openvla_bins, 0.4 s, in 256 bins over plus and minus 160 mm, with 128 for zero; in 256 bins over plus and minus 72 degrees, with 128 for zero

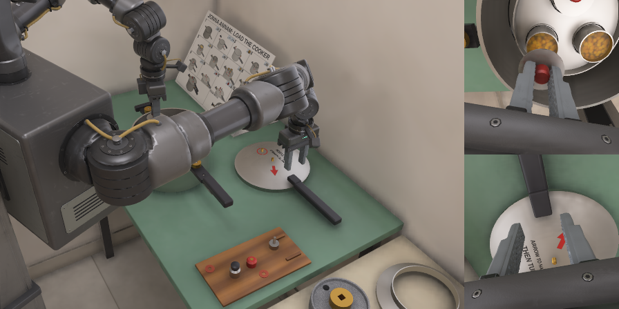R 181 23 1428, -3 78 63, -83 33 -45, 42. L -220 -118 1421, -5 79 62, 30 60 -74, 16. Base. Camera 988, 3 -78 -62

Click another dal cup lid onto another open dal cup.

128 128 128 128 128 128 98 129 135 133 128 128 128 1 128 128 128
